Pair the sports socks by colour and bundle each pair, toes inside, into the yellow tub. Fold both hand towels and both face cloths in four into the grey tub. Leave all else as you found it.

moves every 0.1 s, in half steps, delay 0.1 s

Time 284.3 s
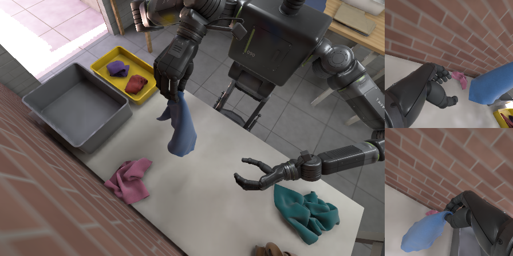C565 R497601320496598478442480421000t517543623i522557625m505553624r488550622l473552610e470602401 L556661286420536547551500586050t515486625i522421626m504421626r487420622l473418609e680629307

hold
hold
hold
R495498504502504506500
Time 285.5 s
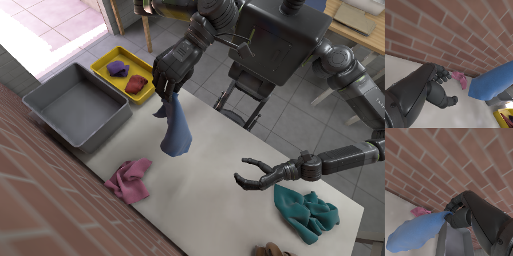C565 R493601320475596487435473429000t517543623i522557625m505553624r488550622l473552610e473589402 L556661286420536547551500586050t515486625i522421625m504421626r487420622l473418609e680629307

R490498503505512516500e517460499
R490496503505512513500e520460497
R490500503508512514500e523458497
R490498503507514515500e525458496
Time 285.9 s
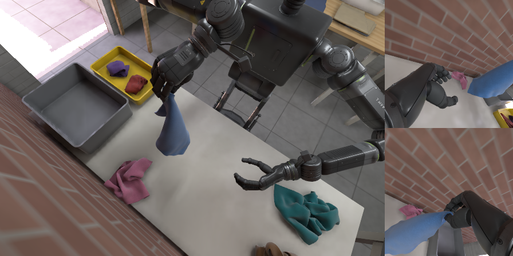C565 R490601320463593494433469433000t517543623i522557625m505553624r488550622l473552610e476581402 L556662286420536548551500586050t515486625i522421626m504421626r487420622l473418609e680629307

R490498503507514515500e528460493
R490498503505514513500e528462493
R490498503507512512500e529464492
R490498503508512514500e531466488
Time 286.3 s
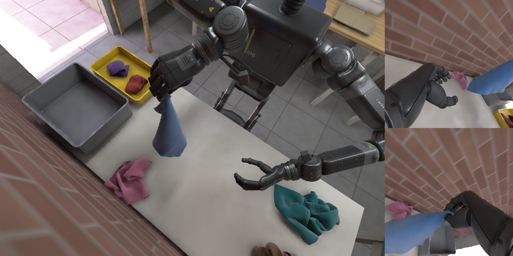C565 R488601320453588502430465438000t516543623i522557625m505553624r488550622l473552610e482573401 L556661286420536547551500586050t515486625i522421625m504421626r487420622l473418609e680629307

R490500503508514514500e535468486
R488500501507514515500e538468483
R488500501508514514500e539470485
R488498501508514514500e539474482
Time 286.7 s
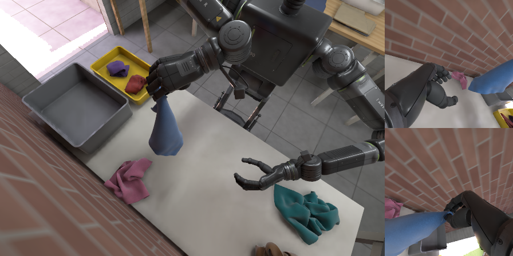C565 R485601320445583512428461443000t516543623i522557625m505553624r488550622l473552610e489566398 L556661286420536547551500586050t515486625i522421626m504421626r487420622l473418609e680629307

R490498503507514512500e532484480
R488498501507514512500
R488500501508514514500
R488502501508514514500
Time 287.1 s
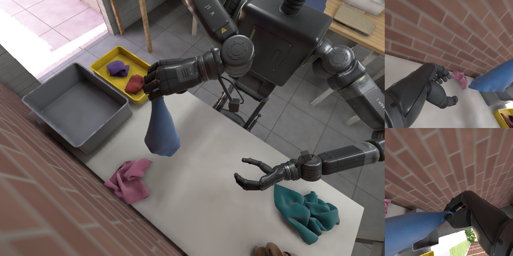C565 R483601320440577522426457448000t516543623i522557625m505554624r488550622l473552610e496562395 L556661286420536547551500586050t515486625i522421625m504421626r487420622l473418609e680629307

R488500501510516513500
R488498501509516511500
R488500501507514512500
R492500503505508509500
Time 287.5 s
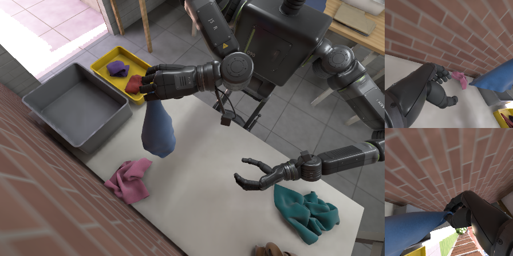C565 R480601320436569534425453454000t516544623i522557625m505554624r488550622l473552610e500564389 L556662286420536547551500586050t515486625i522421626m504421626r487420622l473418609e680629307

hold
hold
hold
hold
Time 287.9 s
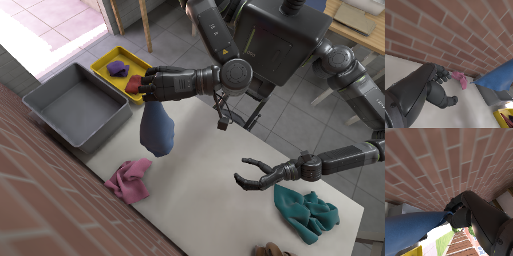C565 R479601321435567537425452455000t516544623i522557625m505554624r488550622l473552610e501564387 L556661286420536547551500586050t515486625i522421626m504421626r487420622l473418609e680629307

hold
hold
hold
hold
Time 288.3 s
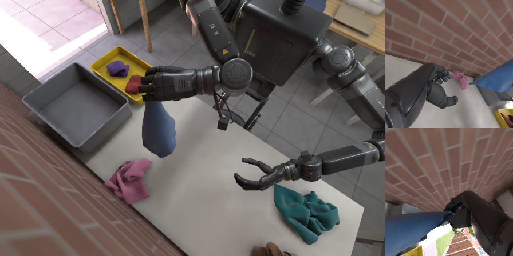C565 R479601321435567536425452455000t516544623i522557625m505554624r488550622l473552610e501564387 L556662286420536547551500586050t515486625i522421626m504421626r487420622l473418609e680629307

hold
hold
hold
hold
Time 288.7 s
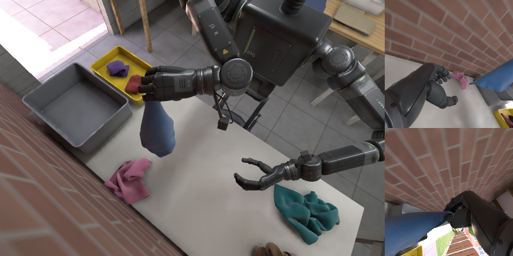C565 R479601321435567536425452455000t516544623i522557625m505554624r488550622l473552610e501564387 L556662286420536547551500586050t515486625i522421625m504421626r487420622l473418609e680629307

hold
hold
hold
hold
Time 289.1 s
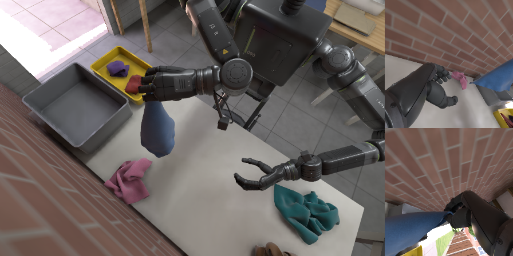C565 R479601321435567536425452455000t516544623i522557625m505554624r488550622l473552610e501564387 L556661286420536547551500586050t515486625i522421625m504421626r487420622l473418609e680629307

hold
hold
hold
hold
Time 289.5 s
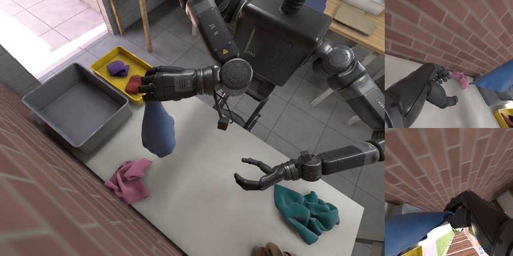C565 R479601321435567536425452455000t516544623i522557625m505554624r488550622l473552610e501564387 L556661286420536547551500586050t515486625i522421626m504421626r487420622l473418609e680629307

hold
hold
hold
hold
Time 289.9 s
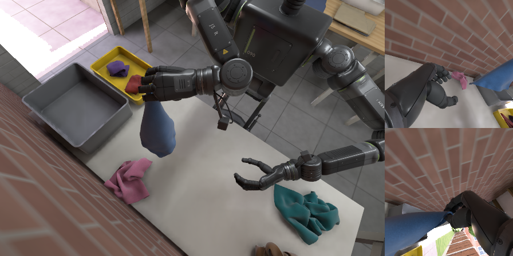C565 R479601321435567536425452455000t516544623i522557625m505554624r488550622l473552610e501564387 L556662286420536547551500586050t515486625i522421626m504421626r487420622l473418609e680629307

hold
hold
hold
hold
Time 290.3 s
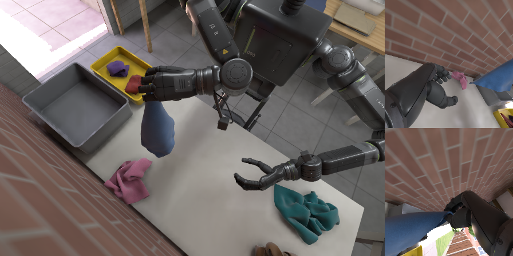C565 R479601321435567536425452455000t516544623i522557625m505554624r488550622l473552610e501564387 L556662286420536547551500586050t515486625i522421625m504421626r487420622l473418609e680629307

hold
hold
hold
hold
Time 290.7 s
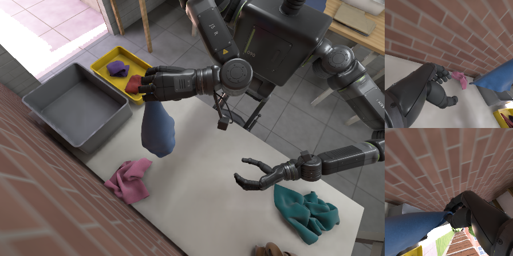C565 R479601321435567536425452455000t516544623i522557625m505554624r488550622l473552610e501564387 L556661286420536547551500586050t515486625i522421626m504421626r487420622l473418609e680629307

hold
hold
hold
R505502503499492486500
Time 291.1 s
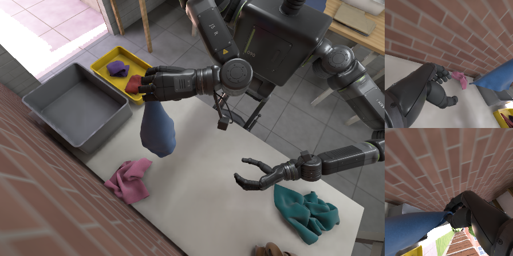C565 R479601321435567536425452455000t516544623i522557625m505554624r488550622l473552610e501564387 L556661286420536547551500586050t515486625i522421626m504421626r487420622l473418609e680629307

R511506504499482473500
R512508506500478467500 L498496504
R511508507498478466500
R511510504500480464500e471502531
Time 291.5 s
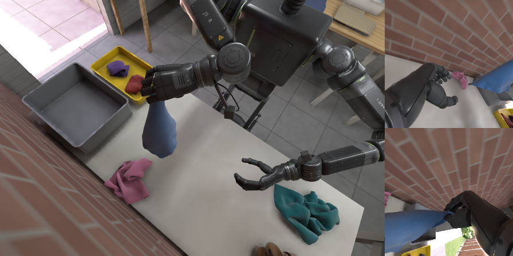C565 R482603321444578529423466446000t516544623i522557625m505554624r488550622l473552610e497564391 L556661286420536547551500586050t515486625i522421626m504421626r487420622l473418609e680629307

R512510503501480466500
R513508500503480468500
R511508501501482466500
R508508504503482468500
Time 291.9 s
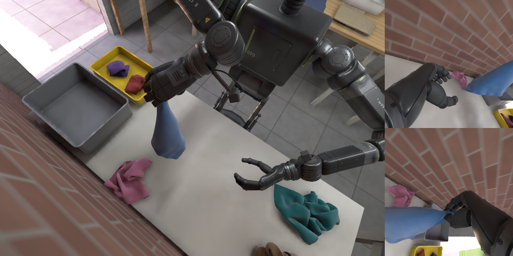C565 R485606320461589524426485434000t516544623i522557625m505553624r488550622l473552610e490565397 L556661286420536547551500586050t515486625i522421625m504421626r487420622l473418609e680629307

R508510504503482468500
R510510503504482469500
R510508503505484471500
R508508501506484472500
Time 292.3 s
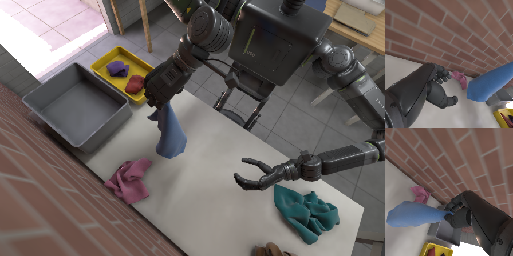C565 R488609320479595523434504425000t517544623i522557625m505553624r488550622l473552610e484569401 L556661286420536547551500586050t515486625i522421625m504421626r487420622l473418609e680629306

R508508501507484474500
R508508501507484477500
R508508501506484478500
R507508502507482479500
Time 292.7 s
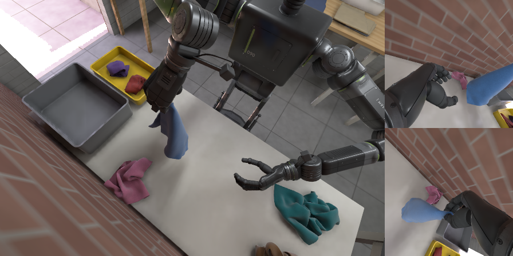C565 R490611320493596527445519419000t517544623i522557625m505553624r488550622l473552610e482573401 L556661286420536547551500586050t515486625i522421625m504421626r487420622l473418609e680629307

R507506502508482481500
R508506501508482484500
R509504498506482488500
R507504499505482491500e502504493
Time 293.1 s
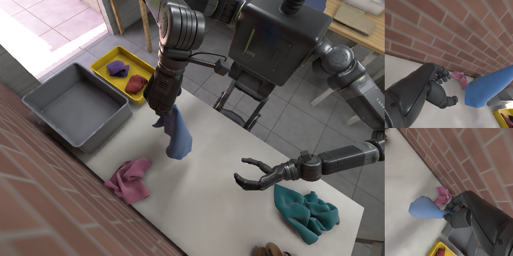C565 R492613319501595532459530414000t517544623i522557625m505553624r488550622l473552610e480577399 L556661286420536547551500586050t515486625i522421625m504421626r487420622l473418609e680629307

R507504502505482493500
R505502503503480495500
R505502503503478495500
R504502502503478495500
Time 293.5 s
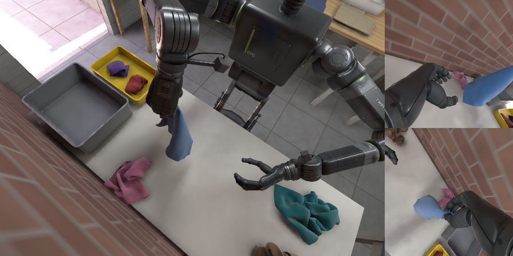C565 R494614319501593536473535410000t517544623i522557625m505553624r488550622l473552610e480578398 L556661286420536547551500586050t515486625i522421626m504421626r487420622l473418609e680629307

R506502501503478498500
R506502501503478498500
R506500501503478498500
R506500501503478498500
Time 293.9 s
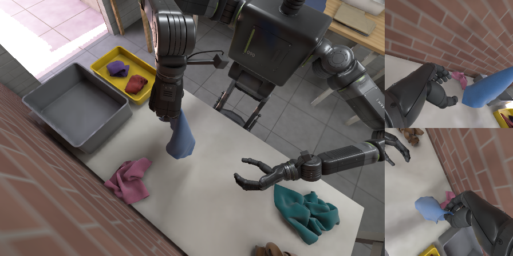C565 R495615319497592539488538408000t517544623i522557625m505553624r488550622l473552610e480580396 L556661286420536547551500586050t515486625i522421626m504421626r487420622l473418609e680629307

R507502502503476498500
R507502502505476496500
R504502502504476499500
R506500501504476499500
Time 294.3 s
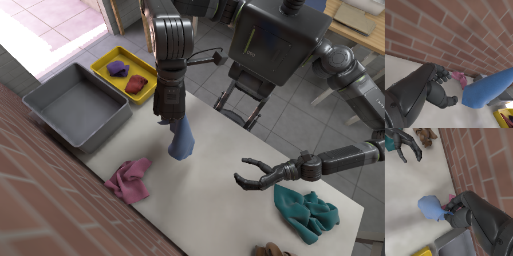C565 R496615319492591540505541409000t517544623i522557625m505552624r488550622l473552610e481582394 L556661286420536547551500586050t515486625i522421626m504421626r487420622l473418609e680629307

R507502502503476498500
R507502502503474498500
R504502502504474499500e507502489
R504500502503474500500
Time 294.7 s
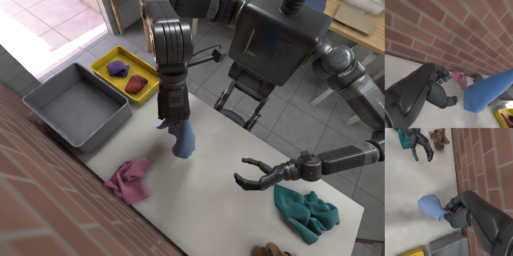C565 R497616318485590541522543412000t517544623i522557625m505552624r488550622l473552610e481584392 L556661286420536547551500586050t515486625i522421625m504421626r487420622l473418609e680629307

R505500503503474500500
R507500502503472500500
R507500502504472499500
R504500502504472499500
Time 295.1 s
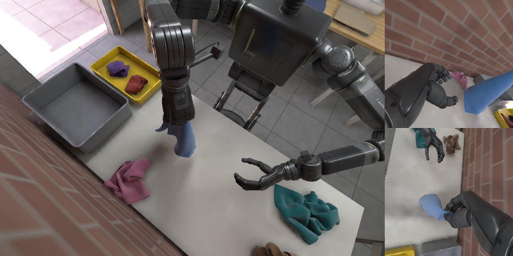C565 R498616318477589539538545419000t517544623i522557625m505552624r488550622l473552610e483584390 L556661286420536547551500586050t515486625i522421626m504421626r487420622l473418609e680629307

R504502502503472500500m500494497
R505502503502472499500
R507500505503472500500
R505498503503470500500e509496493
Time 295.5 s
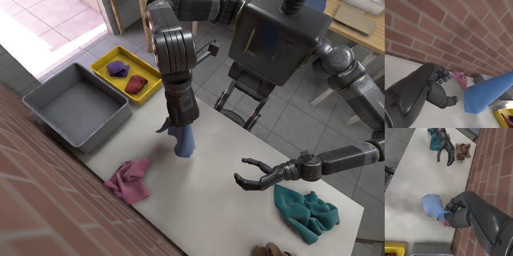C565 R499617318470588536553547430000t517544623i522557625m505552624r488550622l473552610e484585388 L556661286420536547551500586050t515486625i522421626m504421626r487420622l473418609e680629307

R505500503501470502500
R505500503501470502500
R505500503503470500500
R502500503503470500500
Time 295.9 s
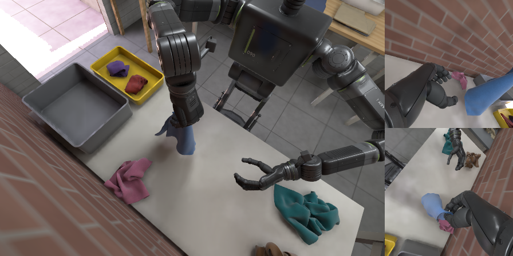C565 R500617317461587530567549444000t517544623i522557625m505552624r488550622l473552610e485585387 L556661286420536547551500586050t515486625i522421626m504421626r487420622l473418609e680629307

R504500505503468500500
R504500505501468502500
R504500505501468502500
R504500505501468502500
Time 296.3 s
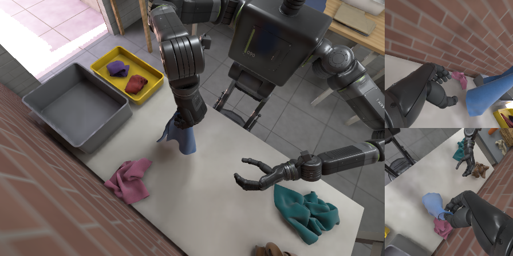C565 R500618317455587521577550461000t517544623i522557625m505552624r488550622l473552610e486586385 L556661286420536547551500586050t515486625i522421625m504421626r487420622l473418609e680629307

R504500505500466500500
R502500506500466500500
R502500506501470502500e503496498
R501498504501480502500
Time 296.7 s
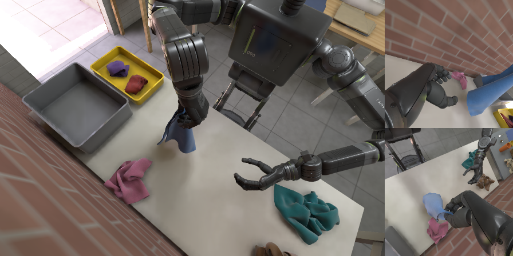C565 R500618317450586510584551481000t517544623i522557625m505552624r488550622l473552610e486587384 L556661286420536547551500586050t515486625i522421626m504421626r487420622l473418609e680629307

hold
hold
hold
hold
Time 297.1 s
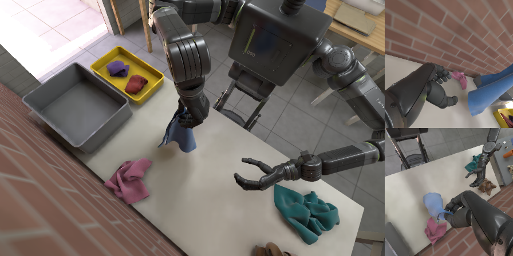C565 R501618317449586508585551486000t517544623i522557625m505552624r488550622l473552610e487587384 L556661286420536547551500586050t515486625i522421625m504421626r487420622l473418609e680629307

hold
R501498504500498500500
R501498504500486500500
R502498506500472500500
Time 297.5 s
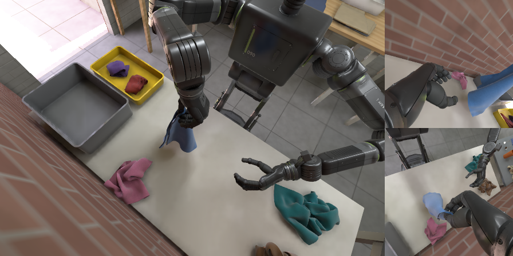C565 R501618317449586507585551487000t517544623i522557625m505552624r488550622l473552610e487587384 L556661286420536547551500586050t515486625i522421626m504421626r487420622l473418609e680629307

R502498506500466500500e501494502
R501498507501464502500e504484505
R499498506501464502500
R499500506500464500500
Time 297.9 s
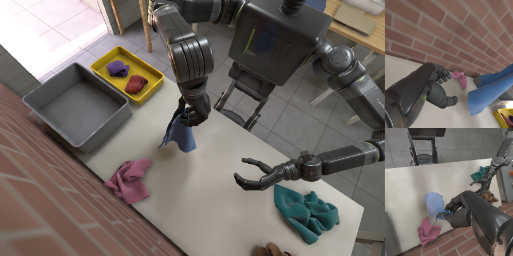C565 R501618317448585495585552509000t517544623i522557625m505552624r488550622l473552610e487585385 L556661286420536547551500586050t515486625i522421626m504421626r487420622l473418609e680629307

R499498506500464500500
R499498506500464500500e500498503
R501500507500462500500e499490506
R501498507500462500500e500484510
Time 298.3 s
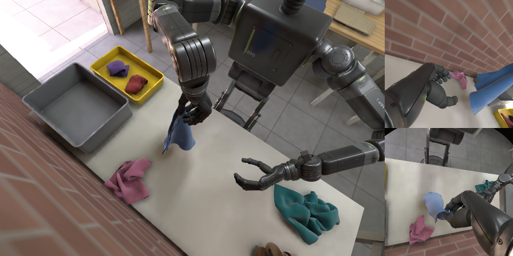C565 R501619317452586482580552531000t517545623i522557625m505552624r488550622l473552610e486586385 L556661286420536548551500586050t515486625i522421626m504421626r487420622l473418609e680629307

R498496507500462500500
R498498507500464500500
R498498504500476500500
hold
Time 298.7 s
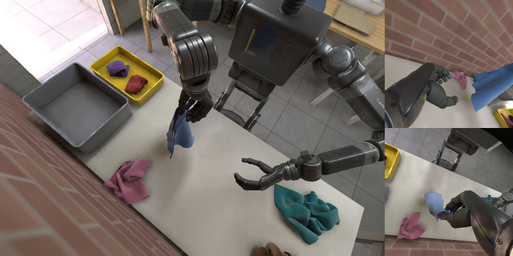C565 R501618317458585469569552550000t517545623i522557625m505552624r488550622l473552610e486584387 L556661286420536547551500586050t515486625i522421626m504421626r487420622l473418609e680629307

hold
Rm500494497
hold
hold
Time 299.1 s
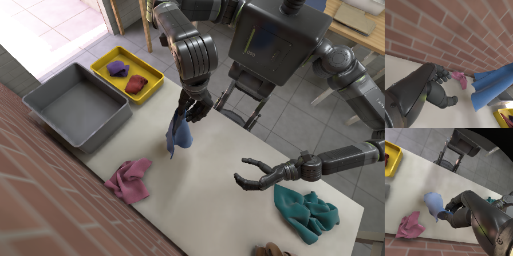C565 R501618317458585469568552552000t517545623i522557625m505552624r488550622l473552610e486584386 L556661286420536547551500586050t515486625i522421625m504421626r487420622l473418609e680629307

Ri497480492
hold
hold
Rt504528485i502479491r500499500
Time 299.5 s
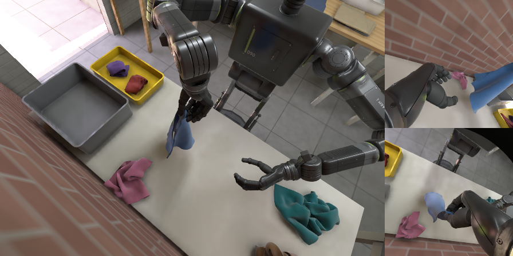C565 R501618317458585469568552551000t515545622i517558626m504552623r488550622l473552610e486584386 L556661286420536547551500586050t515486625i522421626m504421626r487420622l473418609e680629307

hold
hold
hold
hold
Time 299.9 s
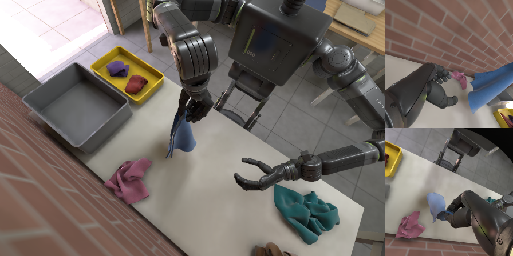C565 R501618317458585469568552551000t515545622i517558626m504552623r488549622l473552610e486584386 L556661286420536547551500586050t515486625i522421625m504421626r487420622l473418609e680629307

hold
hold
hold
hold
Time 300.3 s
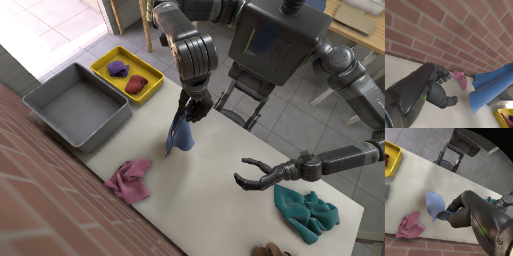C565 R501618317458585469568552551000t515545622i517558626m504552623r488549622l473552610e486584386 L556661286420536547551500586050t515486625i522421626m504421626r487420622l473418609e680629307

hold
hold
hold
hold
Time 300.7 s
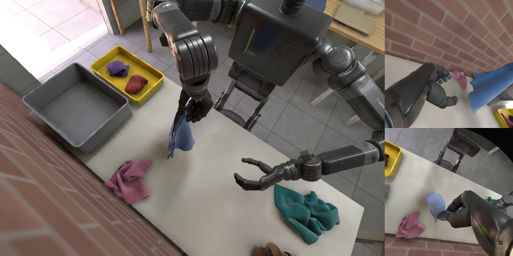C565 R501618317458585469568552551000t515545622i517558626m504552623r488549622l473552610e486584386 L556661286420536547551500586050t515486625i522421625m504421626r487420622l473418609e680629307

hold
hold
hold
hold
